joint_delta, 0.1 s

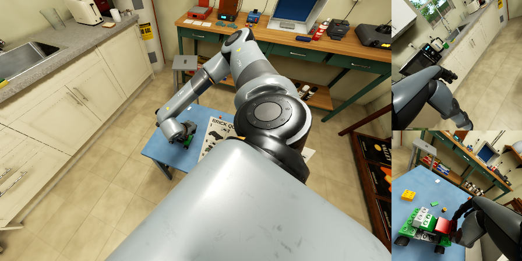R joints 69 67 -103 115 -127 87 -24, 385 -285 100, 1 0 -100, 14 -99 0, 14, tips 17 24 123, 25 65 125, 6 45 63, -14 43 56. L joints -6 54 39 128 65 -97 11, 433 471 413, 1 0 -100, -100 0 -1, 96, tips 17 13 122, 29 -106 123, 6 -107 125, -18 -107 121. Torso joints 741. Base. Head -46 58. Camera 98 -50 721, 37 -39 -85, -72 -69 0

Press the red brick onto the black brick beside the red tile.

R499499500498500499500486t505524493i498478491m500500500r500500500 L500500499500500500501500 B500500500
